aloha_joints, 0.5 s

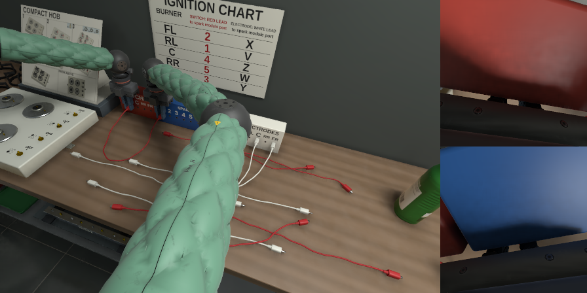R joints 82 1 -96 52 -93 80 -126, 954 154 54, 0 0 -100, -4 -100 0, 14. L joints 95 35 -117 70 102 -68 30, 962 317 53, 1 0 -100, -4 -100 0, 14. Torso joints 846. Base. Camera 231 -292 663, 71 16 -69, 29 -96 7
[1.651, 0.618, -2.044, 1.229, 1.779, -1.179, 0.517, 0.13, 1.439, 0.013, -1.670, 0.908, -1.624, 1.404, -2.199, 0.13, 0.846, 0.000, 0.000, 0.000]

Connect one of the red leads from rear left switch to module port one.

[1.635, 0.601, -2.032, 1.185, 1.779, -1.180, 0.496, 0.00, 1.434, -0.010, -1.670, 0.848, -1.625, 1.397, -2.235, 0.00, 0.847, 0.000, 0.000, 0.000]
